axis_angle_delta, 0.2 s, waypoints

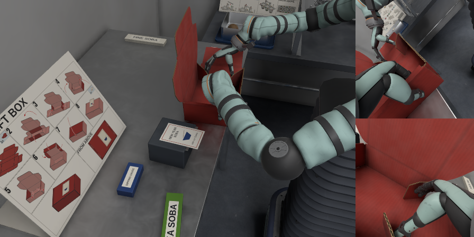R 522 -142 853, -2 38 -93, 100 6 0, 81, tips 13 -9 104, 18 87 104, 3 88 105. L 476 69 840, 1 4 -100, -7 100 4, 3, tips 12 -29 104, 17 -44 105, 2 -45 104. Base. Camera 366 887 1556, 22 -71 -67, -96 -29 -1

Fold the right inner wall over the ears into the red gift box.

right position: 0.2 -2.8 0.4; thumb: 0.0 -0.1 0.0; index: 0.0 -0.1 0.0
left position: 0.0 0.0 0.0; rotation: 0.31 -0.38 0.87 0.1; gripper: 0.0; thumb: 0.6 -3.8 -2.4; index: -0.2 2.6 -1.6; middle: 0.3 1.2 -0.7
